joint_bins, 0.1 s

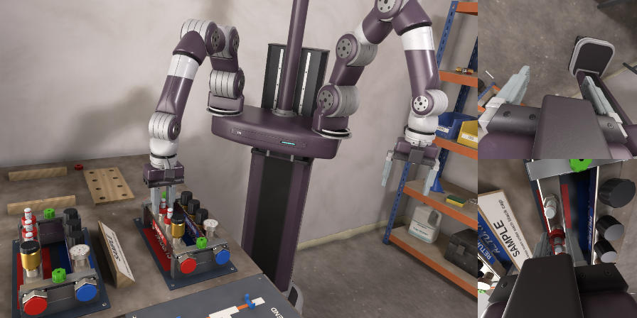R joints -2 32 41 73 0 34 131, 487 -172 108, 0 0 -100, -77 63 0, 29. L joints 52 10 16 125 0 28 -52, 241 417 226, 0 0 -100, 0 -100 0, 94. Torso joints 767. Base. Camera 1235 276 600, -88 -30 -36, -35 93 10

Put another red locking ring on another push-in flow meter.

128 128 128 128 128 128 129 68 128 128 128 128 128 128 128 255 128 128 128 128
